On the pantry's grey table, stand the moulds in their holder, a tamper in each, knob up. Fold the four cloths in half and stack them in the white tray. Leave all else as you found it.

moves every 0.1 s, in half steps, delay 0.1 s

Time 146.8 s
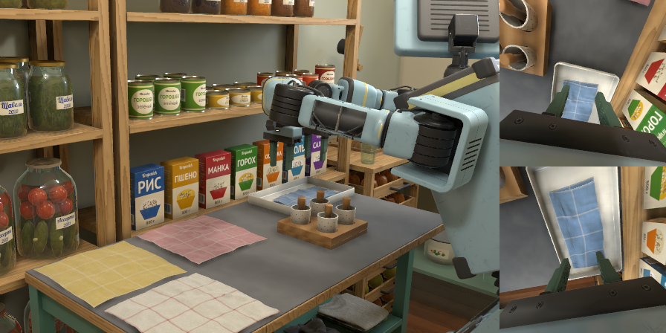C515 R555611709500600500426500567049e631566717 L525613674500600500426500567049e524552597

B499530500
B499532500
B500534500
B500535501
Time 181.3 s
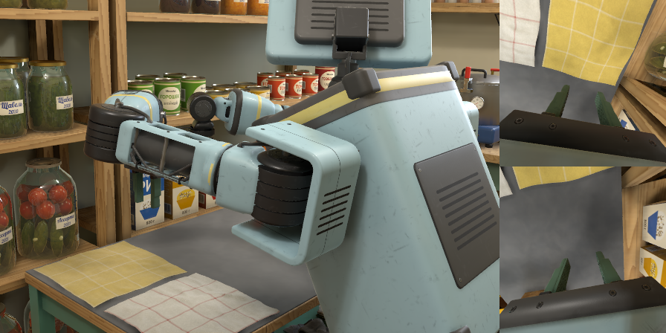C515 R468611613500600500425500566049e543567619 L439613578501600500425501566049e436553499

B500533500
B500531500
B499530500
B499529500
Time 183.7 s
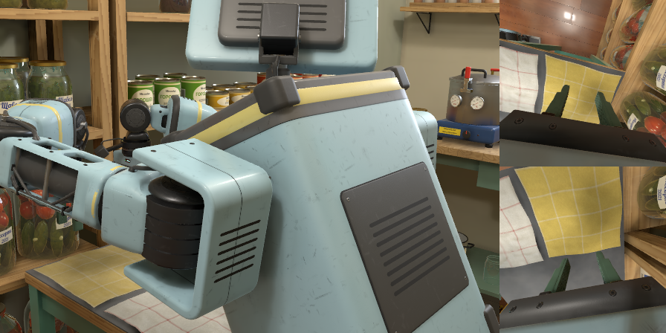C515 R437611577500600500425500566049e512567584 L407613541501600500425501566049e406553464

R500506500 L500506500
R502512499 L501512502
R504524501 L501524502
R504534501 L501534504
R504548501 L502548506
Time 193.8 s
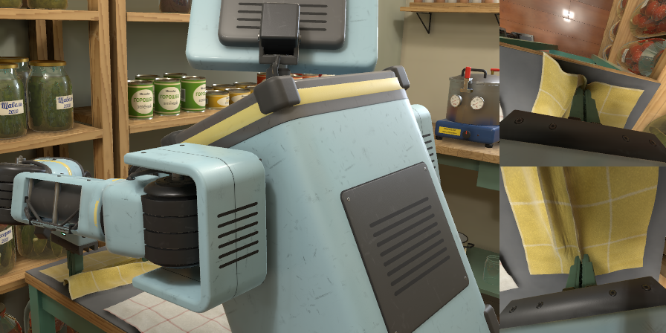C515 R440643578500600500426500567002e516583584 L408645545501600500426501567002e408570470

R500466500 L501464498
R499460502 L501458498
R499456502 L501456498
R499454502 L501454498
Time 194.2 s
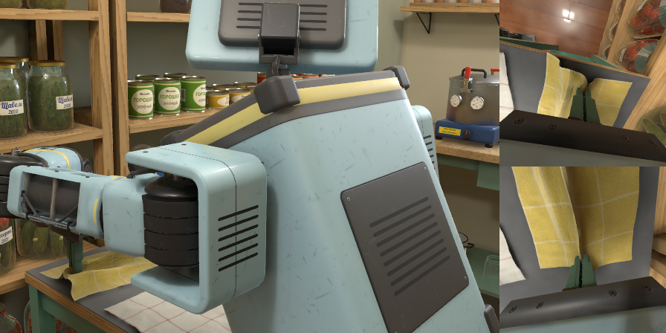C515 R440635578500600500426500567002e516580585 L408637544500600500426500567002e407565468

R499452502 L501454498
R499454502 L501454498
R499454502 L501454498
R498454501e499470502 L501454498
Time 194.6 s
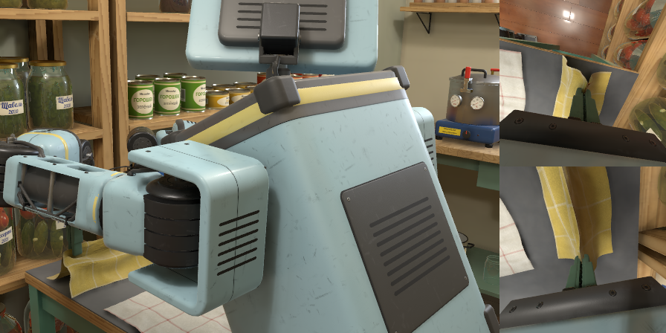C515 R439625578500600500426500567002e516575586 L409627544501600500426500567002e407560467

R499452502 L501452498
R495452506502500501500 L498452501501500502500e502470499
R487456512506500506500 L488454510504500507500e504468499
R477460522510500512500 L481458519510500512500
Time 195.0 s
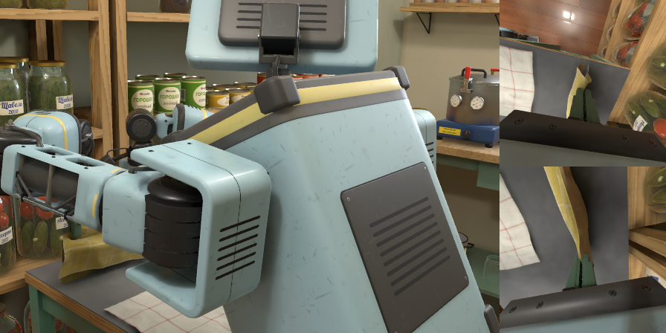C515 R438614579499600501426499567002e515569586 L408616544499600501426499567002e407554466

R471466528513500515500 L474466523513500515500
R470476526515500514500 L470476526513500515500
R472480525512500513500 L470480524512500513500
R477484522510500512500 L477484520510500512500
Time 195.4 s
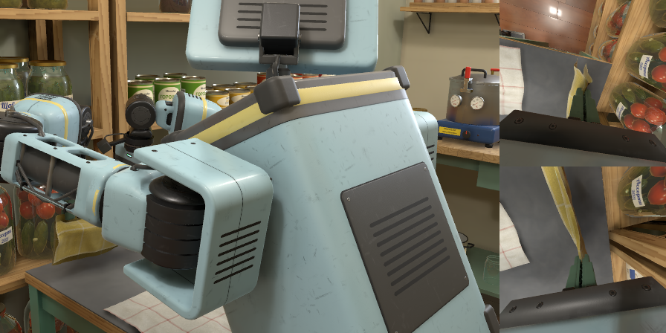C515 R432607584488599511427484566002e514565586 L402609549489599510427485566002e407551466

R482488516509500510500 L482486516509500510500
R487490512509500508500 L485490513507500508500
R492494509506500505500 L490494507504500507500
R495496506503500503500 L495496506
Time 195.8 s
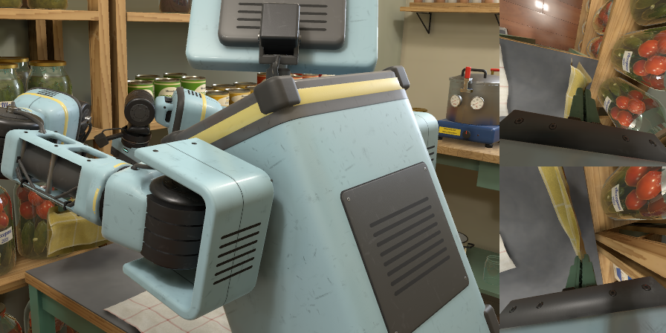C515 R429605588482597517428475565002e514565586 L399606553482597516428476565002e408549466

L497498503
hold
hold
hold
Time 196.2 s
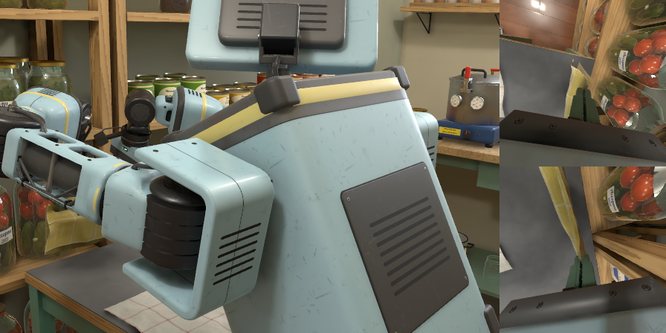C515 R428605588481597517428474565002e514565586 L398606553482597517428475565002e408549467

hold
hold
hold
hold
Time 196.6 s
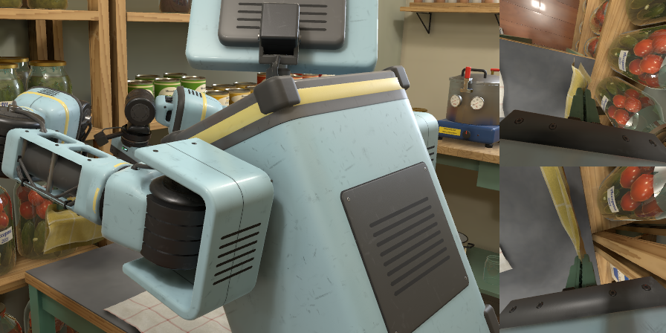C515 R428605588481597517428474565002e514565586 L398606553482597517428475565002e408549467

hold
hold
hold
hold
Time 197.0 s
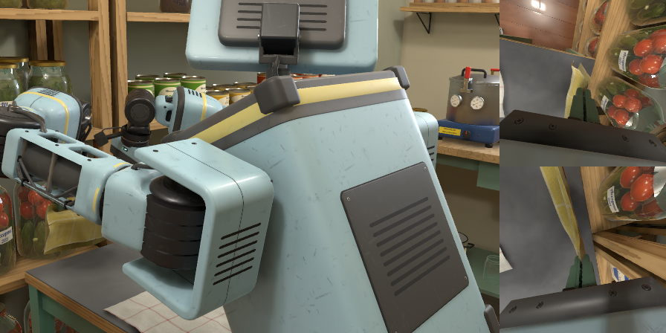C515 R428605588481597517428474565002e514565586 L398606553482597517428475565002e408549467

hold
hold
hold
hold
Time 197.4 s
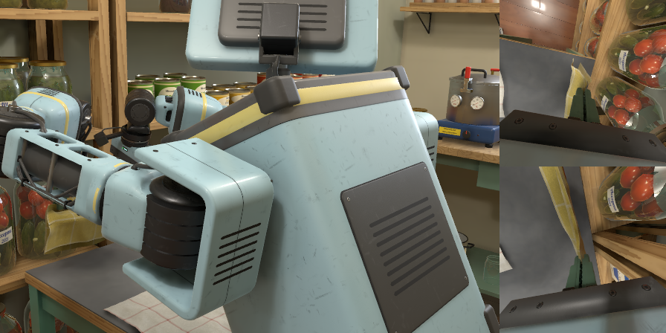C515 R428605588481597517428474565002e514565586 L398606553482597517428475565002e408549467

hold
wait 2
B500498500
B500496500
R501500502 B500495500
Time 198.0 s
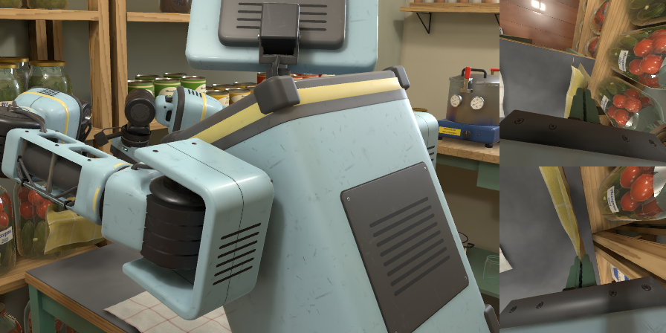C515 R428605588481597517428474565002e515565586 L398606553482597517428475565002e408549467

B500493500
B500491500
B500489500
B500487500
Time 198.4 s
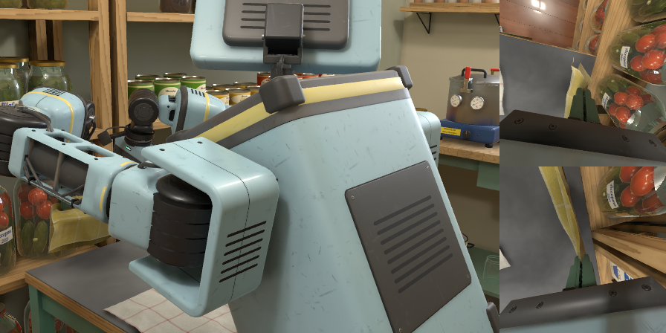C515 R431605591481597517428474565002e517565589 L401606556482597517428475565002e411549470

B501486500
B501484499
B500483499
B500481500
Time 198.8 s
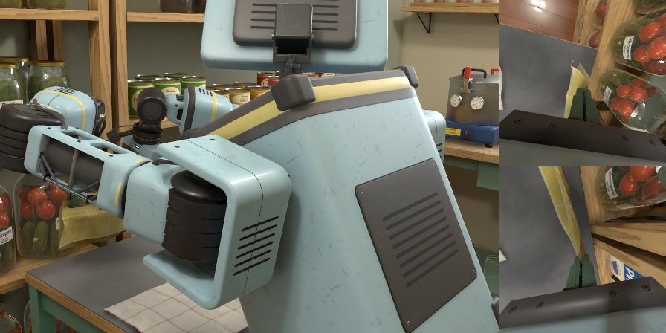C515 R435605596481597517428474565002e522565594 L405606561482597517428475565002e415549476

B500479500
B500477500
B501476500
B501475500
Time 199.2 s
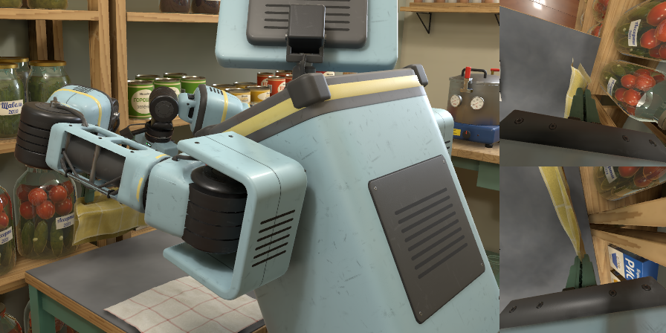C515 R442605604481597517428474565002e528565602 L411606569482597517428475565002e422549483

B500473499
B500472499
B501471500
B501470500
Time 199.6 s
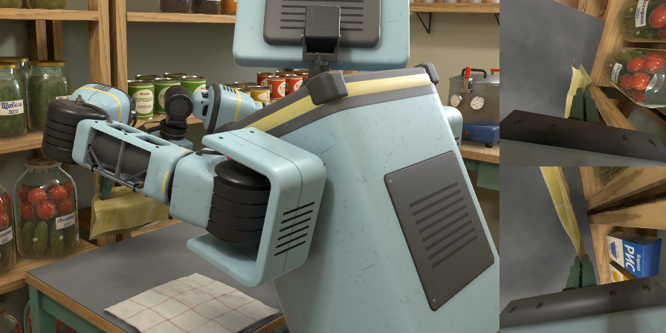C515 R450604613481597517429474565002e537565611 L420606578482597517428475565002e430549493

B500468499
B500467499
B501466500
B501465500
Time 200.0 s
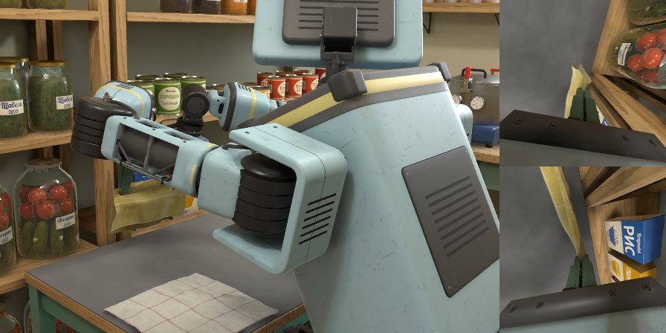C515 R459605624481597517429474565002e546565622 L429606589482597517429475565002e440549504

B500464499
B500464499
B501463500
B501462500
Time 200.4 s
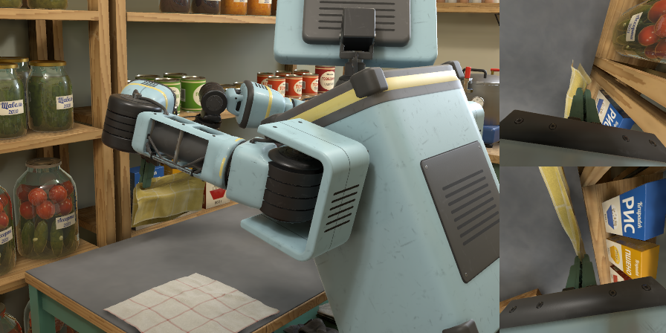C515 R470605636481597517429474565002e557565635 L440606601482597517429475565002e450549516

B501462499
B501461499
B500461500
B500460500
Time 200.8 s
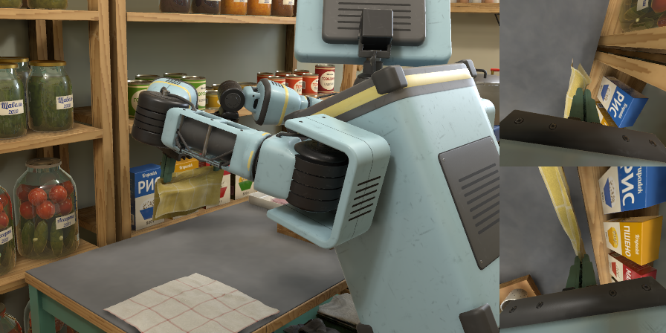C515 R482605649481597517429474565002e569565648 L451606614482597517429475566002e462549529

B501460499
B501460499
B501460500
B501460500
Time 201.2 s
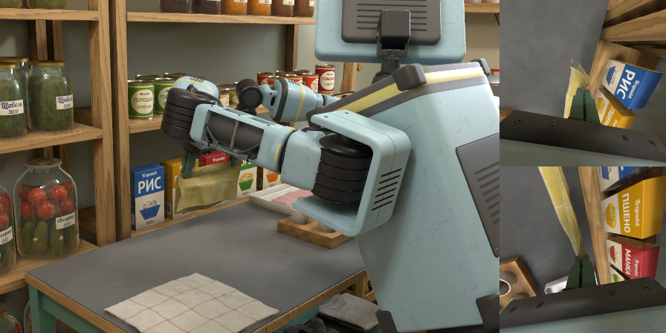C515 R493605663481597517429474565002e581565661 L463606628482597517429475566002e473549543

B500460499
B500460499
B501460500
B501460500
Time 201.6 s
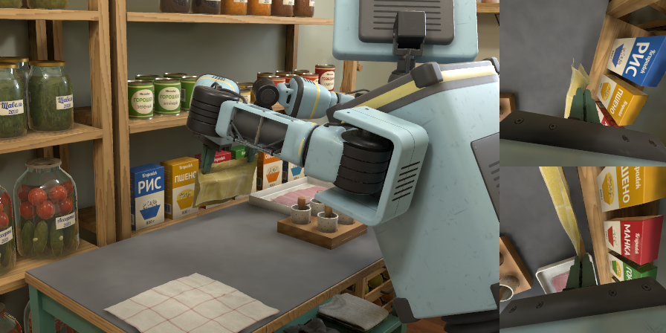C515 R506605676481597518429474566002e593565674 L475606641482597517429475566002e485549557

B501461499
B500462499
B500463499
B501463500
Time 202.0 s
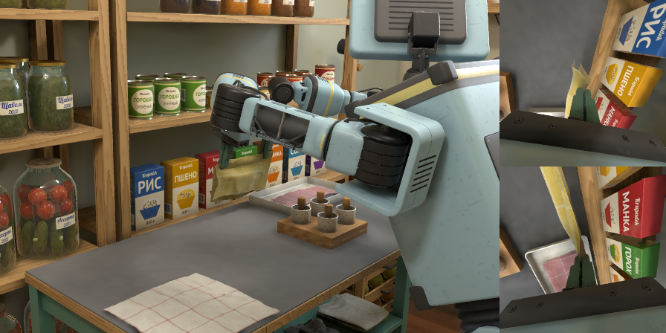C515 R516605688481597517429474566002e602565684 L485606653482597517429475566002e494549566

B501463500
B501464500
B500466499
B500467499
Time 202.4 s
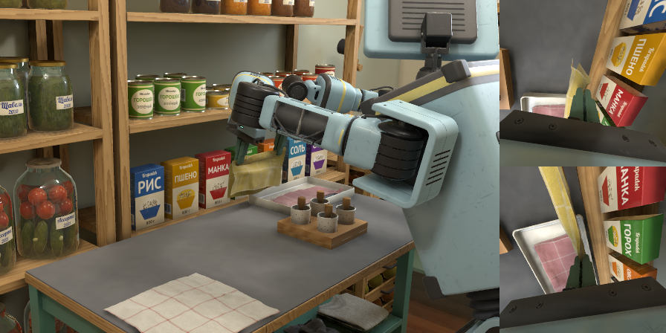C515 R528605702481597517429474566002e615565699 L498606667482597517429475566002e507549582

B501468499
B501469500
B500470500
B500471500
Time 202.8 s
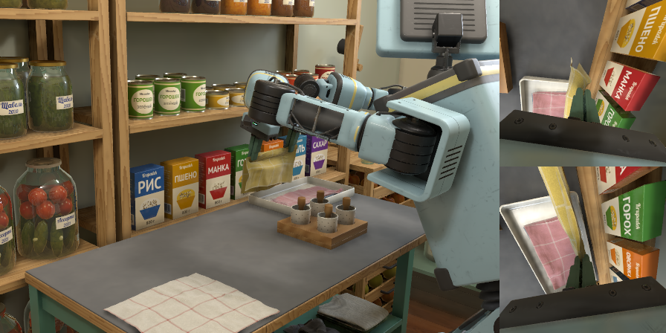C515 R538605712481597518429474566002e625565710 L507606678482597517429475566002e517549592

B501472499
B501473499
B500475500
B500477500
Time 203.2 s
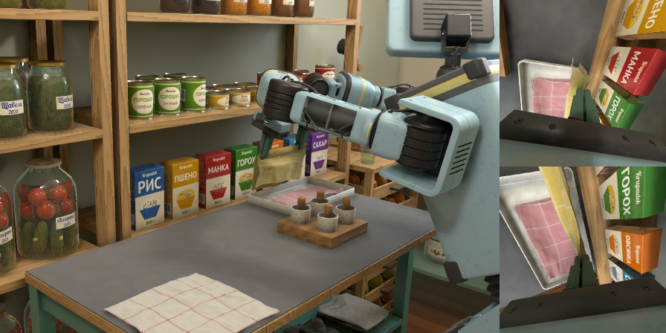C515 R546605722481597518429474566002e633565719 L516606687482597517429475566002e525549601

B500478500
B500480500
B501481500
B501483499
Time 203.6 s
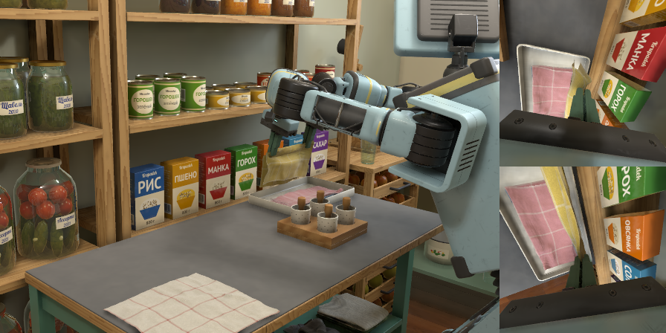C515 R553605729481597518429474566002e639565725 L522606694482597517429475566002e531549608

B500485500
B500486500
B500488500
B500490500
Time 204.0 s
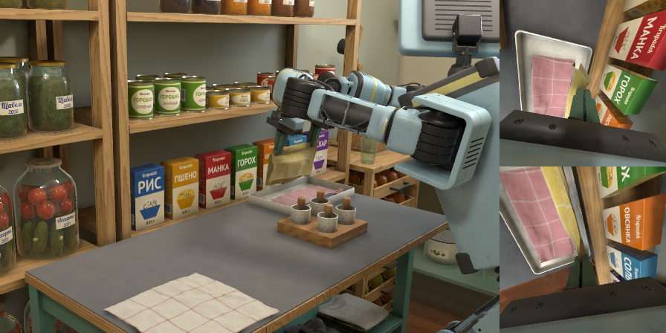C515 R557605734481597518430474566002e643565730 L526606699482597517429475566002e535549613

B500491500
B500493500
B500495500
B500497500
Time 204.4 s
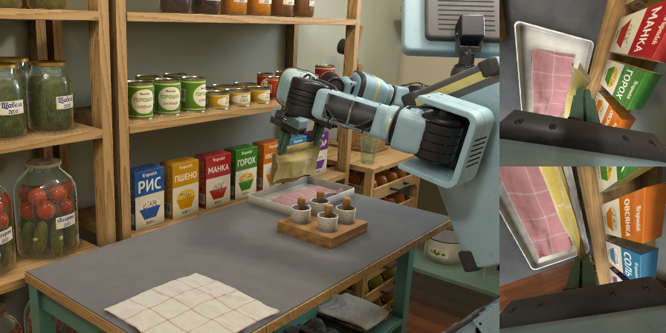C515 R560605736481597518430474566002e646565732 L529606702482597517429475566002e537549615

hold
hold
hold
L500500500
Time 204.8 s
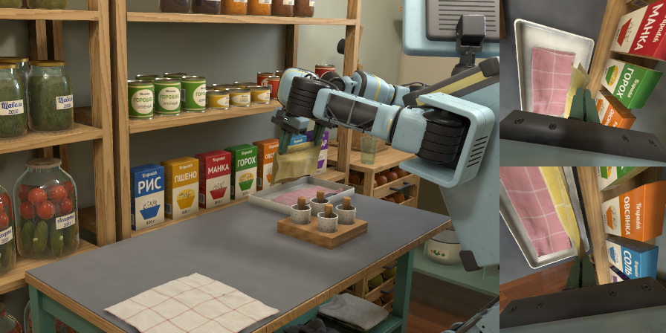C515 R560605737481597518429474566002e646565732 L529606702482597517429475566002e537549615

hold
hold
hold
hold
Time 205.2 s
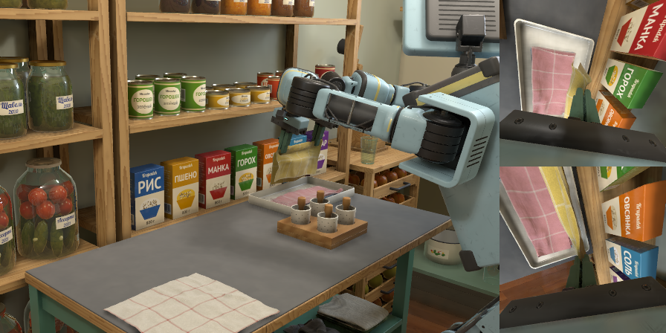C515 R560605737481597518430474566002e646565732 L529606702482597517429475566002e537549615

hold
R500500500
hold
R498502501 L498502501
R494504502 L494504500
R490510501 L490510501
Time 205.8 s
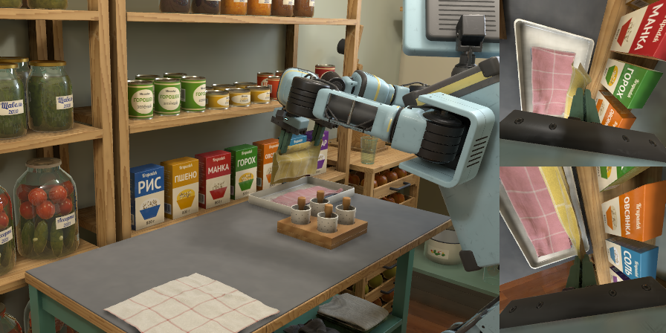C515 R559605737481597518430474566002e645565732 L529606702482597517429475566002e537550616

R484516503500498500500 L484516501500498500500
R478520505 L478522503
R475524506 L474524504
R475528501502498499500 L477526501501498502500
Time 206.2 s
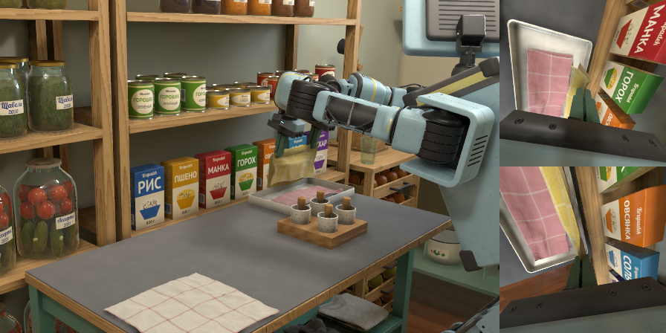C515 R555608737481597517429474566002e641566729 L525610703482597517429475566002e537553616

R481528500502498501500 L484528496503498503500
R494522494503500503500 L497524490504498505500
R509518489504500505500 L509518487504500505500
R517514486504500505500 L514514485506500505500
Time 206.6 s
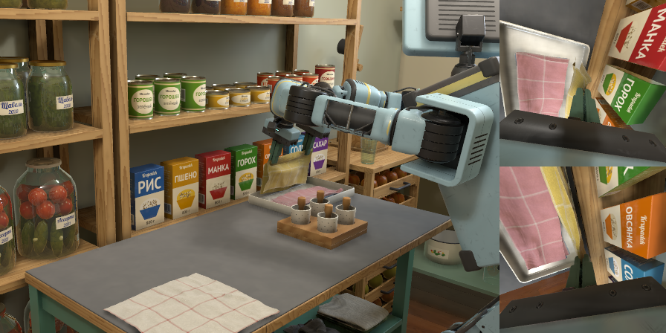C515 R552614736480596519429472564002e641569729 L523616701479596518429472564002e535555614

R517512486506500506500 L517512486506500505500
R516512485506500506500 L514512485506500506500
R516514485504500507500 L514514485504500507500
R517514486504500507500 L516514485504500507500
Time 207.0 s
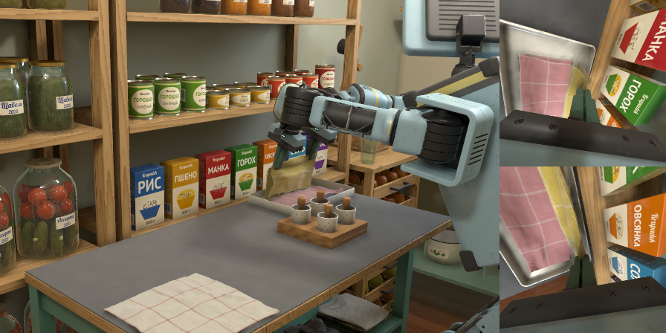C515 R556617733475594523430466563002e646572732 L526619698475594523430466563002e533555609

R517514486506500506500 L517514486506500506500
R516516485506500506500 L514514485507500508500
R516516485506500506500 L514516485507500508500
R517516486506500506500e517504509 L515516487506500506500
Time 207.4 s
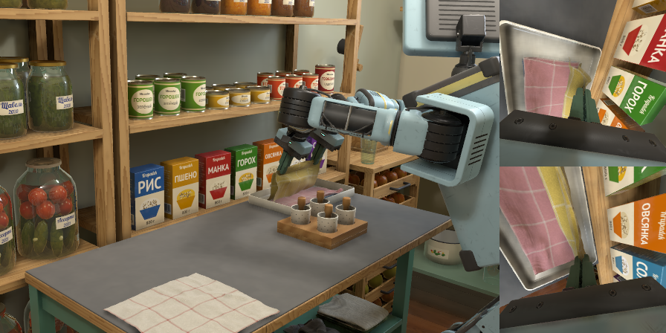C515 R560620730470591527432460561002e651575735 L530622695470591527432459561002e531555606

R515516487506500506500 L515516487506500506500
R515516487506500506500 L515518487506500506500
R516518485506500506500 L514520485506500506500
R517518486506500506500 L514518485506500506500
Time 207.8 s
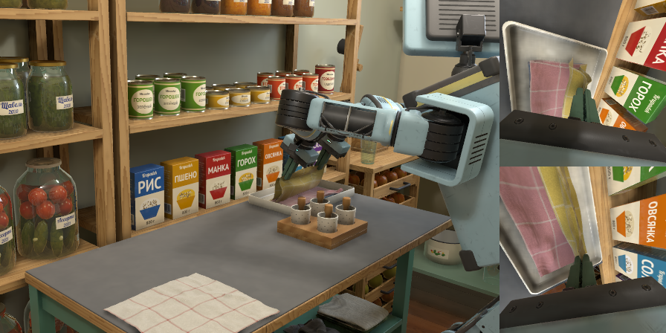C515 R563624727465588532435453559002e655577737 L533626692465588532434453559002e530557603

R515518487506500506500 L515518487506500506500
R515518487506500506500 L515518487507500508500
R517518486506500506500 L515518487505498509500e500502500
R517518486506500506500 L515518487504498507500
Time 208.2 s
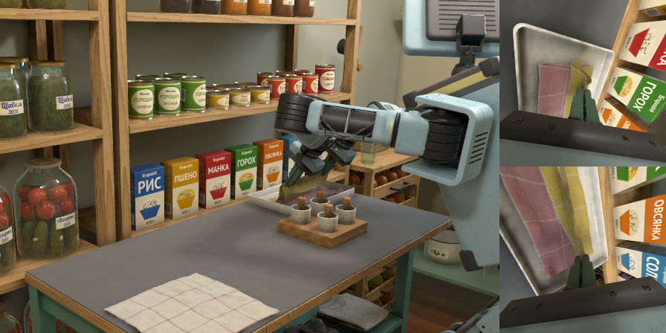C515 R567628724461585536437447557002e658580737 L537630689461584536437447557002e529558602

R515518487504500507500 L513518488506500505500
R513518488504500505500 L512518486506500505500
R513514488506500505500 L513516488504500505500
R513514488 L512514490504500505500
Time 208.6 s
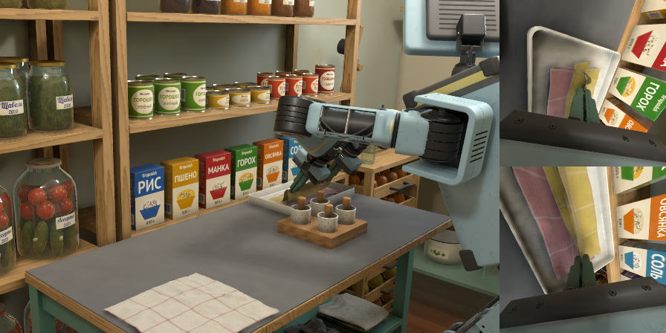C515 R570632721457581539440442554002e660583738 L540633686457581539439442554002e529561601

R512514490503500503500 L510514491504500505500
R510514491504500505500 L510514491503500503500
R510514491503500503500 L510514491503500503500
R510512493503500503500 L510512491503500503500
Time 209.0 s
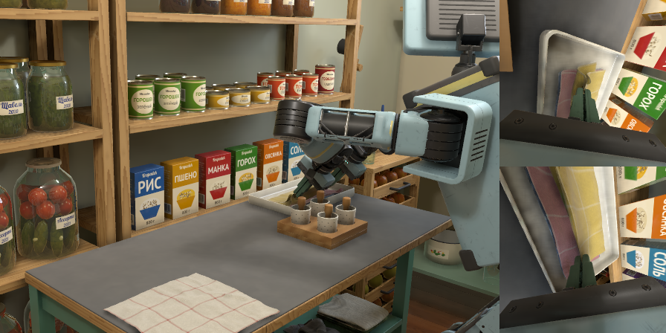C515 R572635719454579541442438553002e662586738 L542636684455579541441439553002e529563601

R510512493 L508512491503500503500
R508510493502500501500 L506510492
R505506496 L505508494501500502500
hold
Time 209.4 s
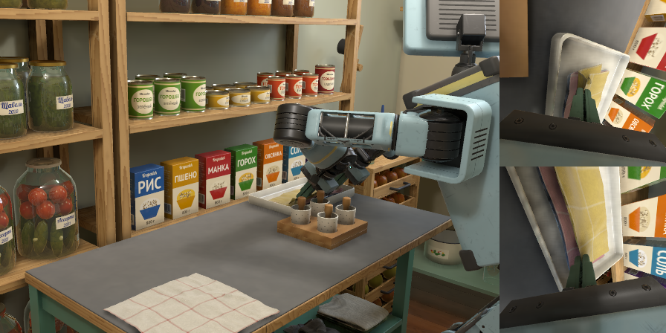C515 R574637717453577543443436551002e663587737 L544639682453577543442437552002e529565601

R500502500
hold
hold
R502502499 L502502499
R503502497 L503502497
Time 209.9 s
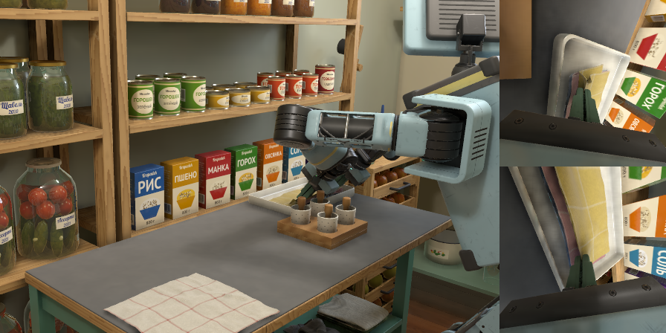C515 R574638717453577543443436551002e663587737 L544639682453577543443436551002e529565601

R505504496 L503504497
L503504497
R502502499
hold
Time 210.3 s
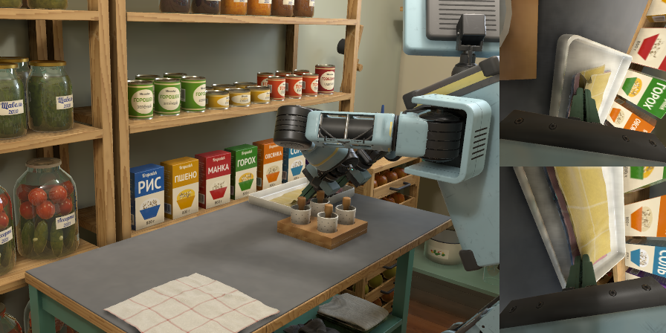C515 R575638717453577543443436551002e663588737 L545640682453577543443436552002e529566601

hold
hold
R497496503501500502518 L496496501500500500518
R495494506 L493494504
R495494506500500500500 L494494506
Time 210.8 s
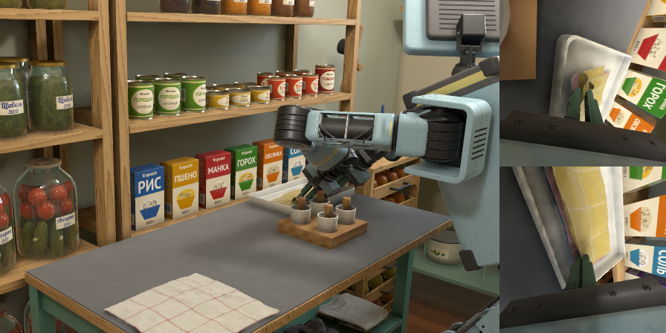C515 R574638717452577543443436551016e663588737 L544639682453577543443436552020e529565601

R495496504 L497496505
L499496502
hold
hold
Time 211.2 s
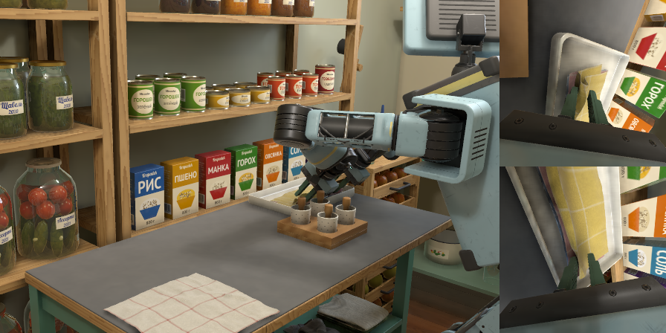C515 R574637718453577543443436551020e663587737 L544639683453577543443436552020e529565601

hold
R503496497 L503496497
R506490494 L505492494
R508484493 L508486491
R512480492e500484506 L512480490e499482498
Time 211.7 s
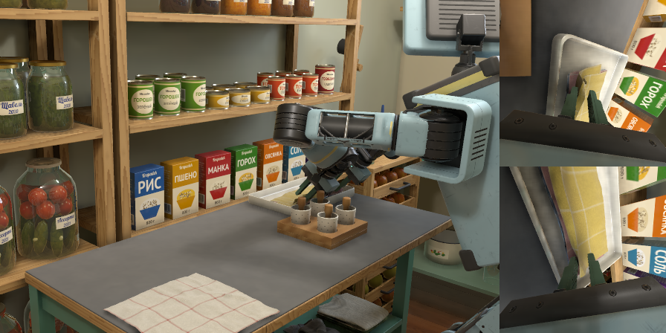C515 R575635717452577543443436551020e663587738 L545637682453577543443436551020e528564600

R512470490497500497500 L514472490498500499500
R510462491494500494500 L512462490494500495500
R505452496491500490500 L505452494490500488500
R498448501487500485503 L500448500487500485503
